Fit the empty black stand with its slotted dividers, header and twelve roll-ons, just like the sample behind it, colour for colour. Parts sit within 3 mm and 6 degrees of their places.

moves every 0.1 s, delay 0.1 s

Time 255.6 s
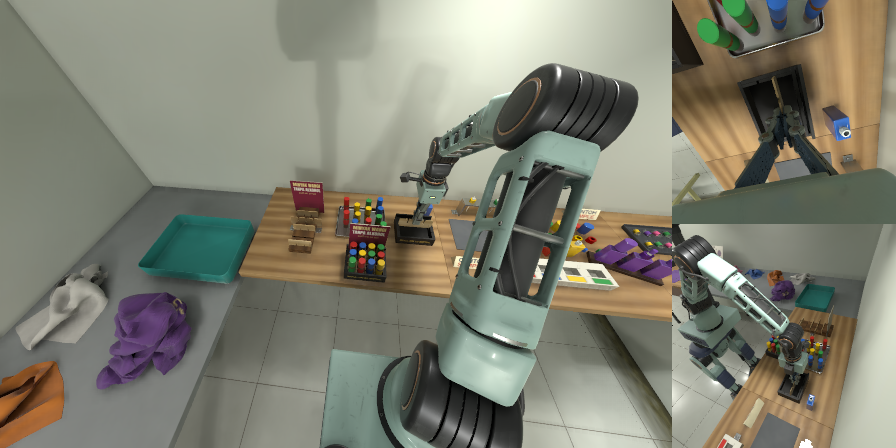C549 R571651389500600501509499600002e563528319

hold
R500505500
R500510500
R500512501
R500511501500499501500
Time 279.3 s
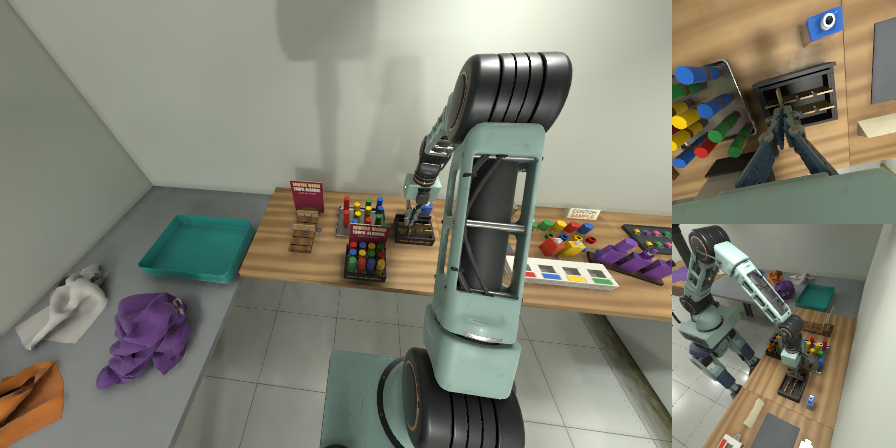C549 R563650386501600500600499491002e545525320

hold
hold
R501503500499501501500
R501505500498501501500
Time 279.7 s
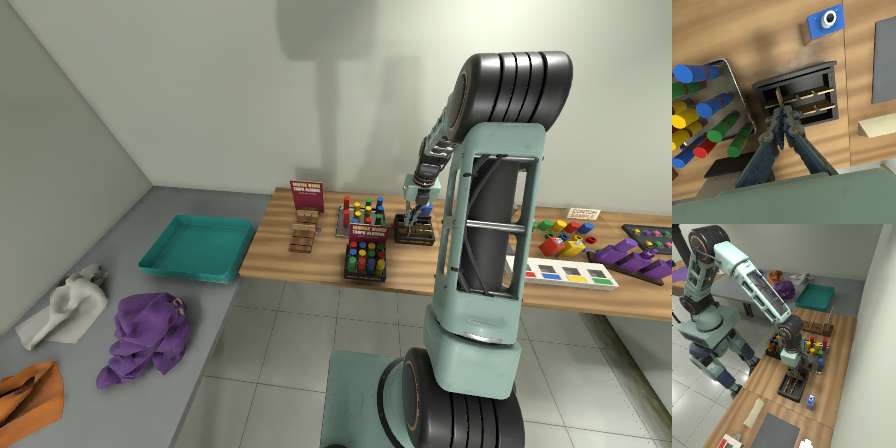C549 R563650386500600500600500491002e545525321

R500507500
R499507500
R500507499
R500507500
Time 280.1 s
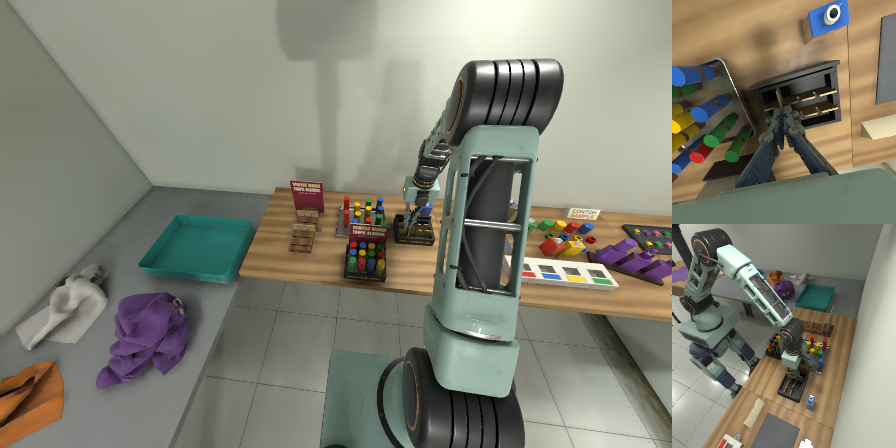C549 R563653386500600498600500490002e546527322

R501509500
R500509500
R500504500
R500503500500500500510
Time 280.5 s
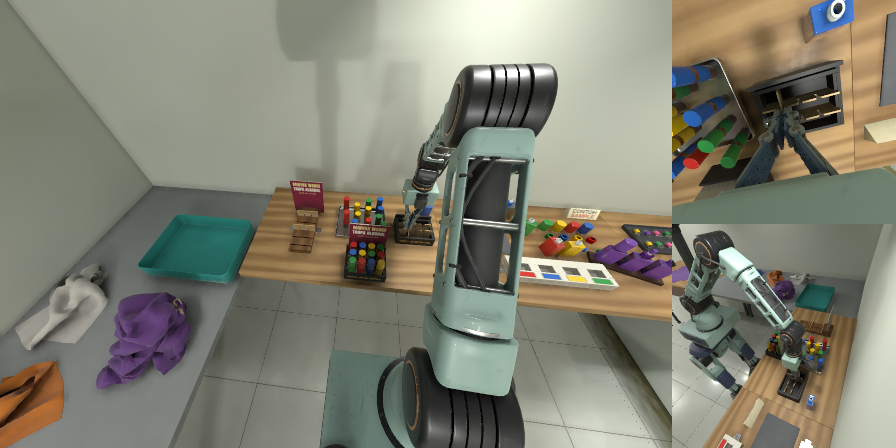C549 R563655386500600499600500490002e546528323

R500503500500500500509
hold
hold
R500497500
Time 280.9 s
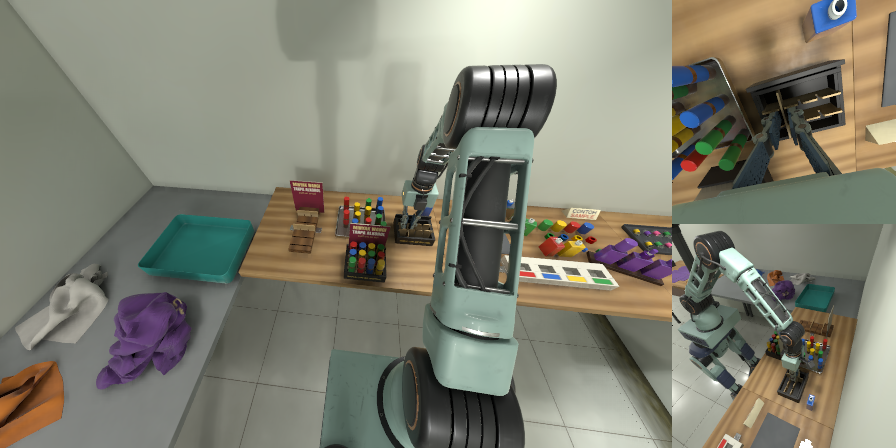C549 R563656386500600499600500490015e546528323

R500491501
R500483500500499500500
R498475500500498500500
R494470500500496500500
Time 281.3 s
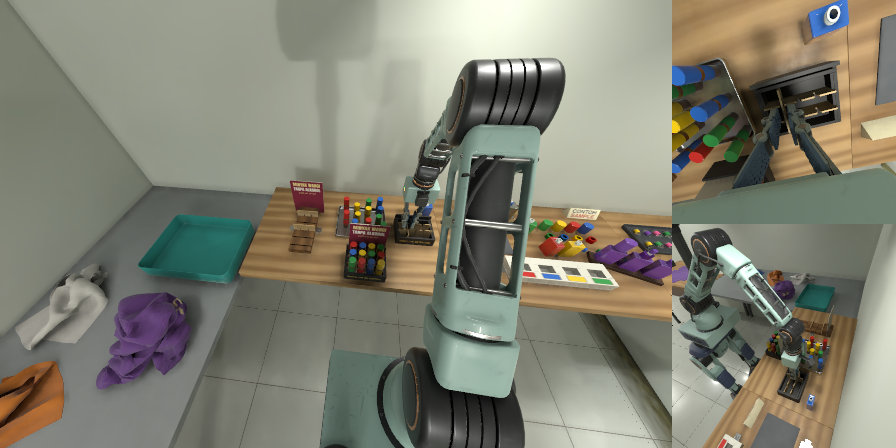C549 R563651386500600499600500491015e546526322

R484473500499492500500
R474480500499489500500
R465488501500486500500
R459493500500484501500
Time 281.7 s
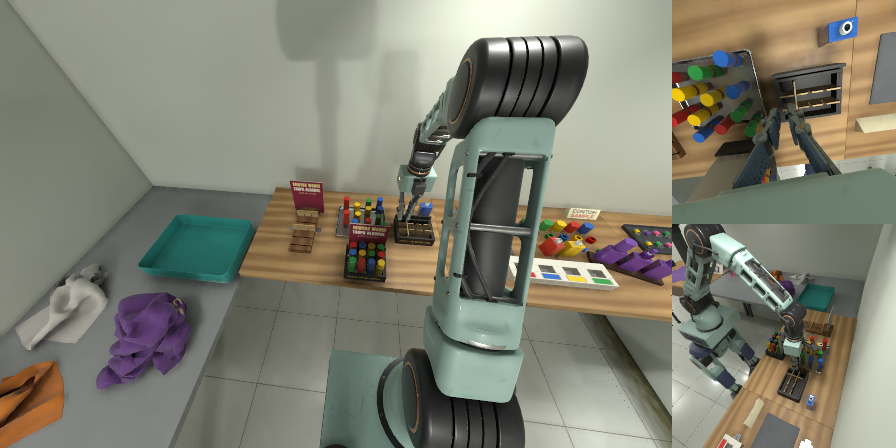C549 R553640386500600499600500507015e541520316

R457497501500482501500
R460499501500482500500
R461500501500482500500
R463500500500481500500
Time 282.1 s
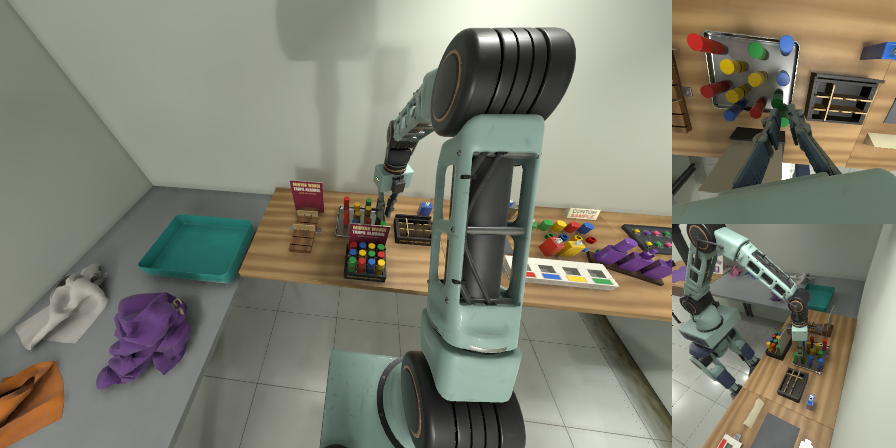C549 R537639386500600499595500530015e537519315

R465501500500482501500
R465501501500482501500
R466500501500482500500
R466500501500482500500
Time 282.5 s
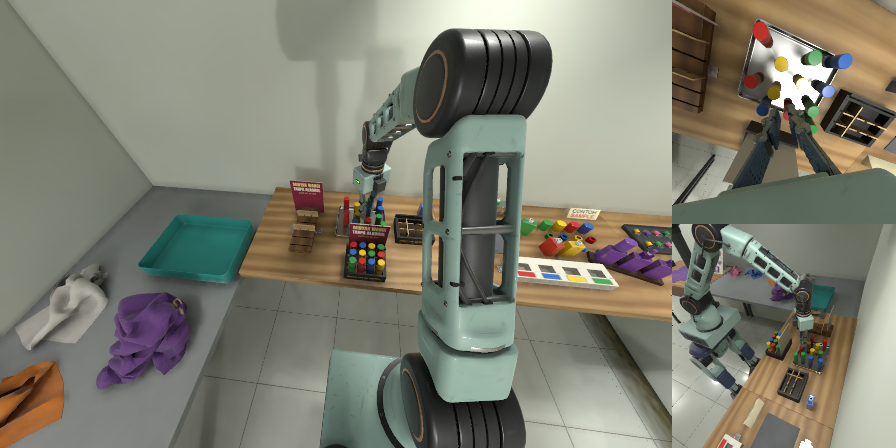C549 R522640386500600499583500556015e533520315

R466500501500482501500
R465500500500481501500
R465500500501481500500
R465500501501482500500
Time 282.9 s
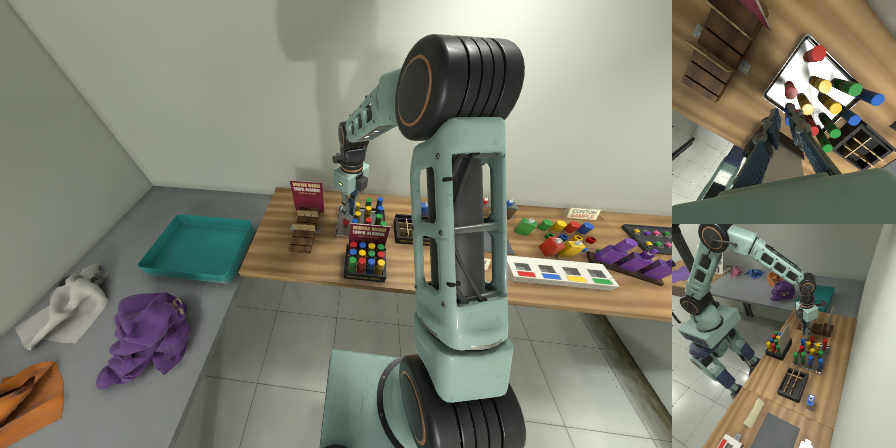C549 R505639386500600500562500579015e528521317

R464500501500482500500e485505504
R462500500500482500500
R460500500500482500500
R460501501500482501500
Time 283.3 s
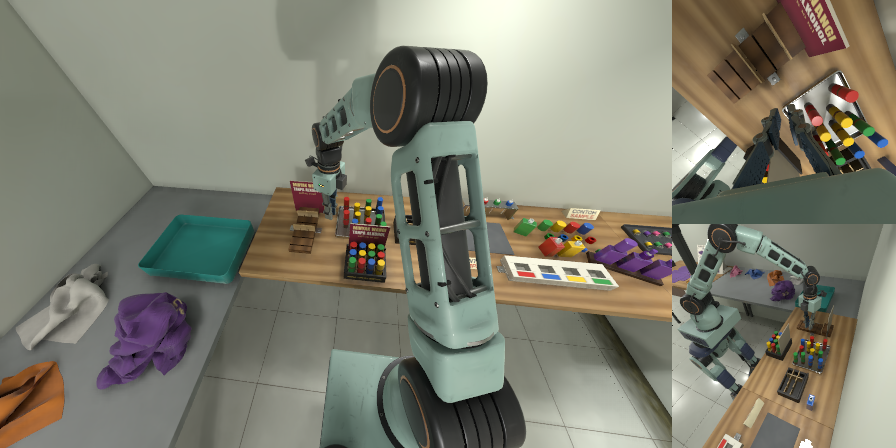C549 R489640386501600500538500592015e521524319

R457503501500482501500
R456506501500483500500
R463511500500487500500
R474515500501491500500
